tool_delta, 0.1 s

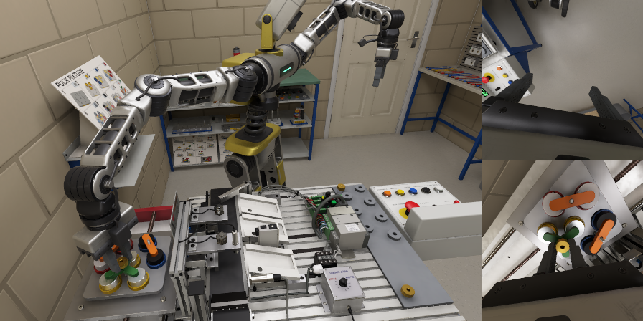R -282 493 395, 0 100 0, 42 0 91, 25. L 527 322 1086, 0 100 0, 52 0 85, 110. Base. Camera 1485, -2 53 85, 100 4 0

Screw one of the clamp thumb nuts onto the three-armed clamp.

R500500501500500557492 L500500500 B500500500
